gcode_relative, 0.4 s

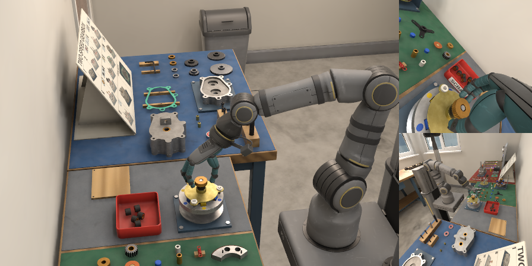R 393 -62 108, -1 1 -100, 100 3 -1, 38, tips 12 14 104, 21 64 105, 5 65 105. Base. Camera 547 993 979, -12 -82 -56, -99 15 -1

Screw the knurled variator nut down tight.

G91 G1 X0.5 Y-1.2 Z0.1 A-0.1 B0.1 C43.4 S38.2
